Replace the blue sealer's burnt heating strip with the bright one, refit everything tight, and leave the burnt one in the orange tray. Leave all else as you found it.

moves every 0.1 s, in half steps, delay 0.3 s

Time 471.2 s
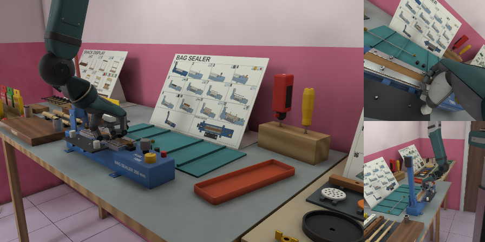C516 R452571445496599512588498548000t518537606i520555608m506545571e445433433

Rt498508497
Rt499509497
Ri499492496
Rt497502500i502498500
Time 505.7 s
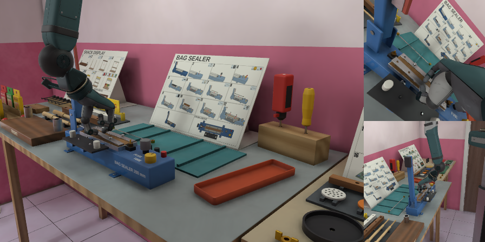C516 R443569454498600498570503571004t518533607i518559608m507545563e436429442

hold
Rt500500503i500499503m499499511
Rt500501503
Rt500502502
R501498497t500492501i498512500m500500502
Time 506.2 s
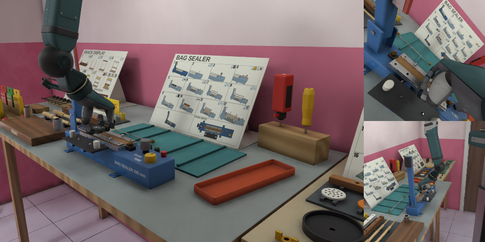C516 R443569455498600498570503571000t518539604i520552605m507545563e436429442

R507494492499500498500t500489500i498514499m500500501
R514492487496500497500i498512500
R518496483496500497500
R519500480496502497500
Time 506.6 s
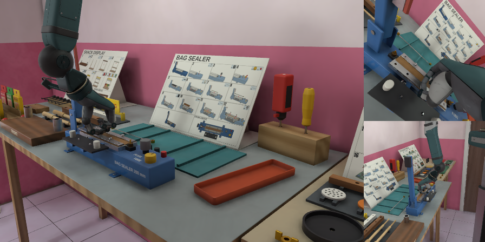C516 R443569454498600498570503571000t518539606i519554608m506544573e436429442

R521500479496500497500
R518500483496500497500
R510500489
hold
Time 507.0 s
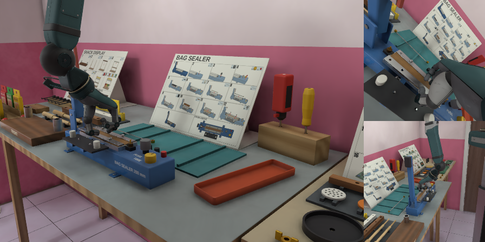C516 R447569451500600496570503571011t518528606i517566608m506544574e440428438

hold
R502506499
R503512501
R500514500
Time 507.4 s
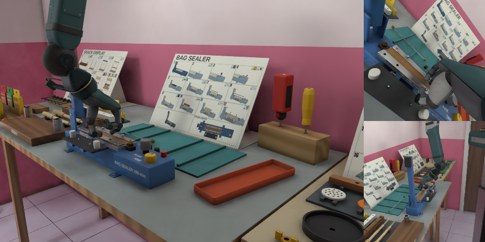C516 R449569449501600495570503571011t518528606i517566608m506544574e441428437

R500512500
R500506500500500500500
hold
hold
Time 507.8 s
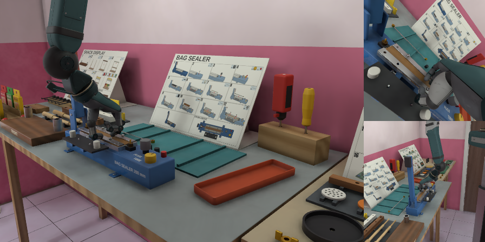C516 R449570449501600495570503571011t518528606i517566608m506544574e441430437

hold
Rt500505500i501495500
hold
Ri501495500
Ri501495500
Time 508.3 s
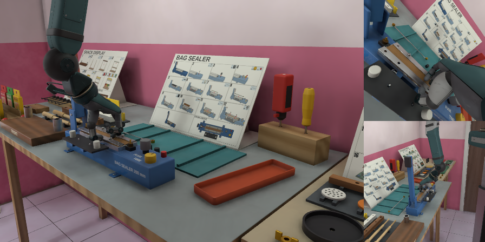C516 R449571449501600495570503571011t518528606i517566608m506544574e441430437

Rt499497500i500495500
Rt500497500i500499500
Rt500500499i500499498
Rt500503498i500497497m500500497
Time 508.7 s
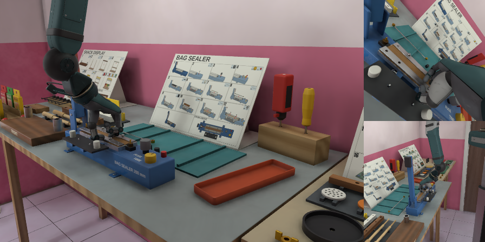C516 R449571449501600495570503571004t518533607i519560608m506544574e441430437

Rt500503499i500497498
Rt500503499i500496499m500500497
Rt501504498i501495498m500500497
Rt501505498i501494498m500500497
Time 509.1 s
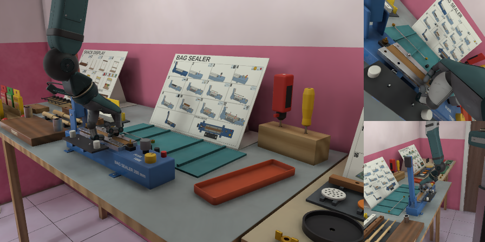C516 R449571449501600495570503571004t518532606i518559607m506544572e441430437

Ri501493497m500500497
Rm500500497
hold
Rm500500497
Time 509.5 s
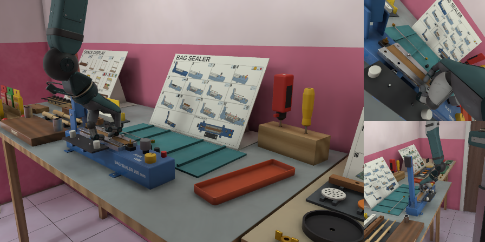C516 R449571449501600495570503571004t518532606i518559608m506544569e441430437

R500500500
R500496500m500500497
R500494500
R500492500
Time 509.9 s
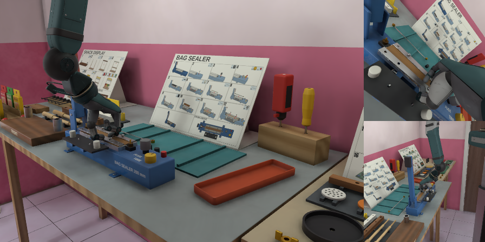C516 R449571449501600495570503571004t518532607i518559608m506544565e441430437

R500492500m500501499
R500492500
Rt500506497i501493497
Rt500504499
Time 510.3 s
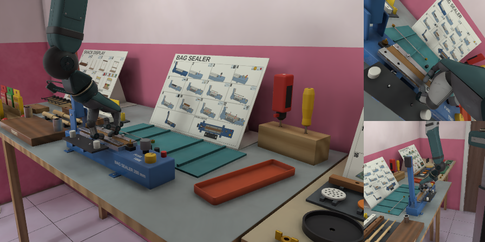C516 R449570449501600495570503571004t518532607i518559608m506544563e441429437

Rt499499502i499501503m500499506
Rt499501502i500499502m500499512
Rt499502502
Rt500497500i500505500m500500504
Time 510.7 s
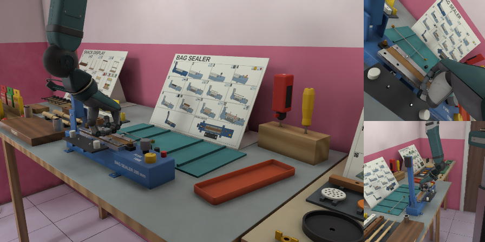C516 R449569449501600495570503571000t518538604i519552605m506545563e441428437

R494498505t500490500i498514500m500500502
R487496510503500501500m500500501
R481496516504498503500
R479498516
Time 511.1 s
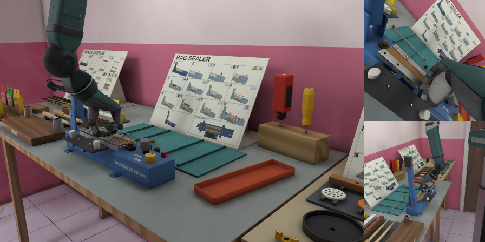C516 R448569449500600495570503571000t518535606i519557608m506543573e440428438

R477500517504498503500
R479500516504500503500
R485500511
hold
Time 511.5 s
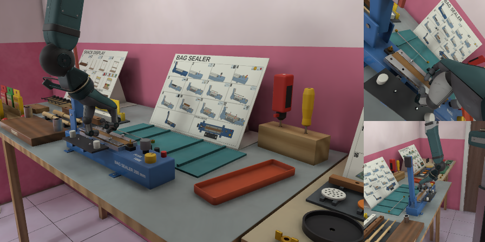C516 R445569452499600497570503572011t518528606i517566608m506543574e438428440

R498500501500500500500
hold
hold
R501508502
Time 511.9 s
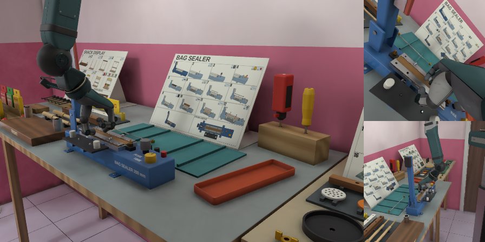C516 R443569454498600498569503572011t518528606i517566608m506543574e436428442

R502516504501502502500
R502518504
R502514504
R501508502
hold
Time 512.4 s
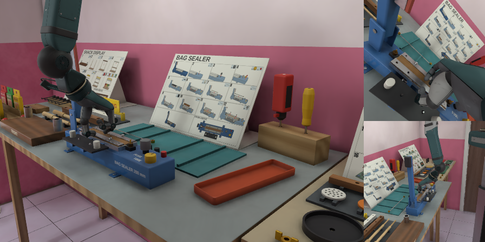C516 R443570454498600498570503572011t518528606i517566608m506543574e436430442

hold
R497506499i500501501
R497508499
Ri500501502
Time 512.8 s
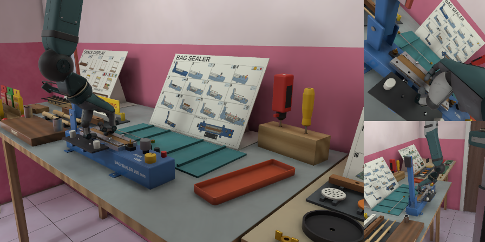C516 R443572455498600499570502571011t518528606i518565607m506543574e436431442

hold
Ri500501502
hold
Rt500505500i500496501
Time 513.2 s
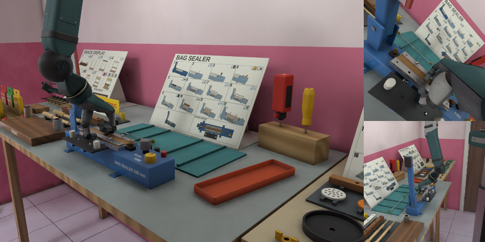C516 R443572455498600499570502571011t518528606i518565607m506543574e436432442

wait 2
Rt500497500i501496500
Rt500496500i501496500
Ri501495500
hold
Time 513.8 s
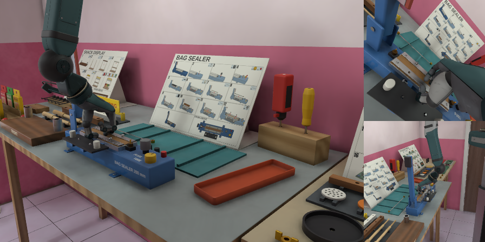C516 R443572455498600500570502571006t518532606i518563608m506543574e436431442

Ri500495500
hold
Rt500501500i500499500
Rt500503499i500498499m500500498
Rt500504499m500500497
Rm500500497
Ri500497499m500500497
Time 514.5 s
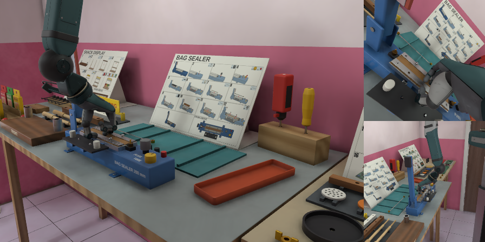C516 R443572455498600500570501571008t518529606i518560608m506543574e436431442

Rm500500497
Rm500500497
Rm500500497
Ri500497500
Rm500501498
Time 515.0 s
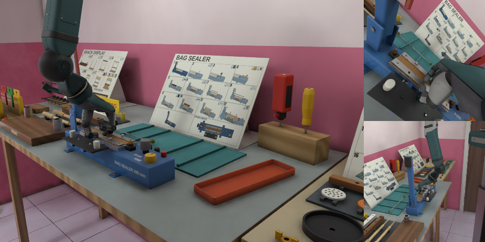C516 R443572455498600500570502571004t518532606i518560607m506543570e436431442

hold
Rt500501500
hold
Ri500496499
hold
hold
Rt500501499
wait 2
R496506497t500501500i500498500
R496504497t500500501i500501500
Rt500497501i500502500
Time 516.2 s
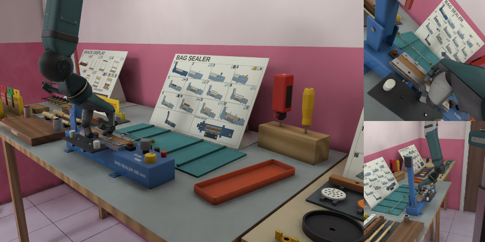C516 R443572455498600500570502571004t518533606i518560607m506544566e436431442

Rt500495501i500504500
Ri500504500
Rt500497499
Rt500499499i499503501
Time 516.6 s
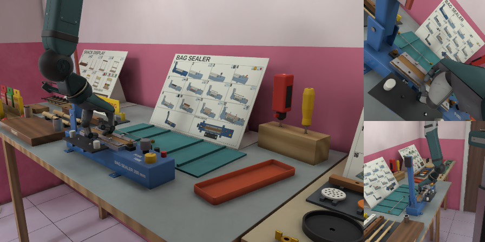C516 R443572455498600499570502571007t518531607i518562607m506544566e436431442

Ri499503501
hold
R504500498i499503501
R508496494
R515492489497502499500
R520490482m500500502
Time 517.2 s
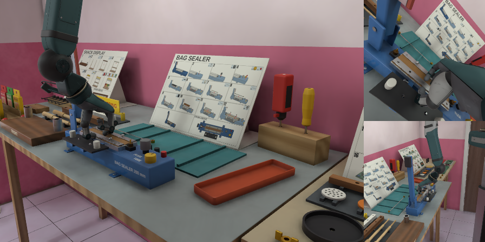C516 R442572454498600499570502571011t518528606i518564607m506544566e436431442

R524492480496504497500i500499500m500499505
R524496480m500500505
R519500484m500499505
R511504490499500498500
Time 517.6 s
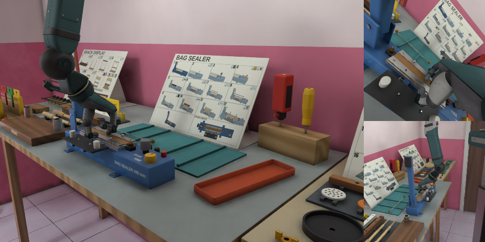C516 R445570452498600497571503571012t518528606i517567607m506544566e438430440

R505508496m500500503
R502510499500500500500
R500510500
hold
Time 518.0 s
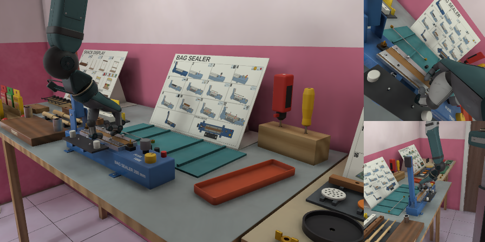C516 R449570449500600496572503569011t518528606i517566607m506543573e441429438

Ri500501501
hold
hold
Rt500505500i500496501
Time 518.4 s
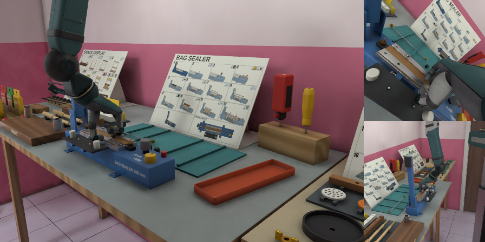C516 R449571449500600496572503569011t518528606i518565607m506544574e441431437

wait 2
Ri501495500
Rt500497500
Ri501495500
Ri501495500
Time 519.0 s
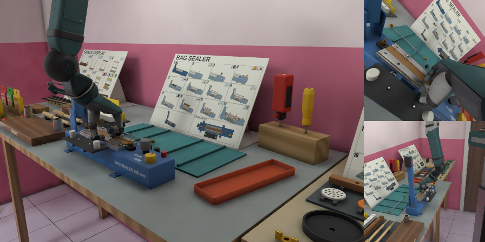C516 R449571449500600496572502569007t518531607i518563608m506544574e441431437

Ri500495500
Ri500495500
Ri500495500
Rt500501499i500499499
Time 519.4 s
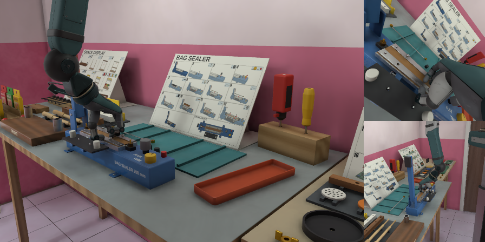C516 R449571450500600497572502569007t518529606i519559608m506544574e441431437

Rt500504499i500497498m500500499
Rt500506498i501495497m500500497
Rt501507497i502493496
Rm500500497
Rm500500497
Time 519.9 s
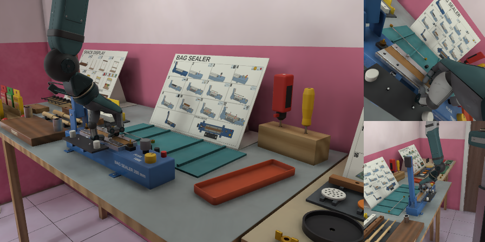C516 R449571450500600497572502569006t518529606i518556608m506544574e441431437

Rm500500497
Rt499504497m500500497
hold
Rm500500497
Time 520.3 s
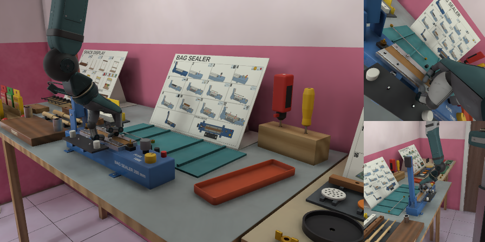C516 R449571449500600496572503569004t519532607i520558609m506544570e441431437

R500504500
R498502501
R498500501m500500497
R500498500
hold
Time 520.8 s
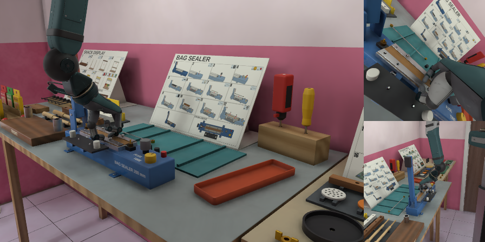C516 R449571449500600496572503569004t519532607i520558609m506544566e441430437

hold
hold
R500500500493500508500
R501498502485500516500
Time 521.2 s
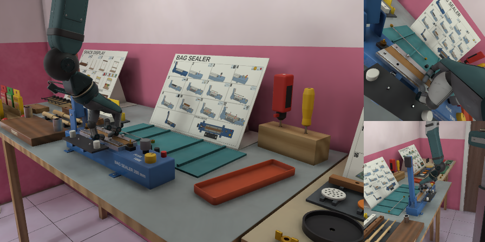C516 R449571449500600496572503569004t518532607i520558609m506544563e441430437

R501498502483500519500
R501500502485500516500
R500502500498500501500
R496504497511500486500
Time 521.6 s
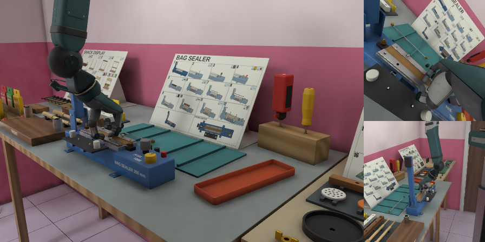C516 R449571449494599491572510569004t518532607i520558609m506544563e441428437

R496502497520500477500t500505495m500501499
R496500497522500476500
R496500497522500476500
R496498497517500481500
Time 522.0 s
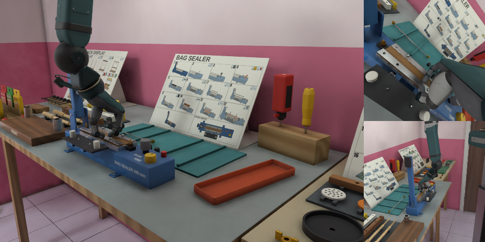C516 R449570449493599490572512569004t518532608i520557608m506544563e441427437

R497498499504500494500
R500500500491500509500
R504500503487500515500
R501500502487500515500
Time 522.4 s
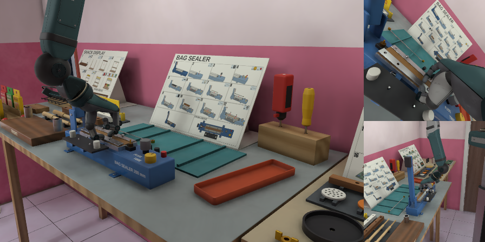C516 R449570449508600504572491569004t518532607i520558609m506545562e441434437

hold
hold
hold
hold
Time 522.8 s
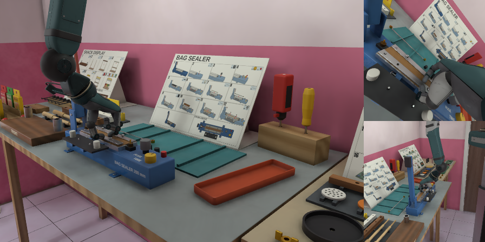C516 R449570449500600496572502569004t518532607i520558609m506545562e441430437

R501498502493500508500
R501498502485500516500
R504498503483500519500
R501496502485500516500
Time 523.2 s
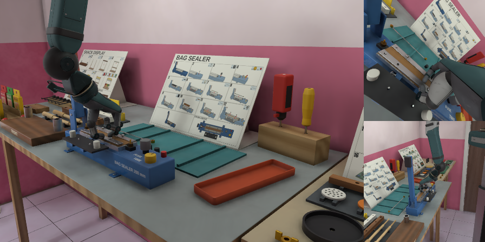C516 R449570449499600496572504569004t518533607i520558609m506545562e441430437

R500498500498500501500
R496500495513500485500t500504499i500493497
R498498496520500477500
R499498498515500484500t499502503i499501503m500499512
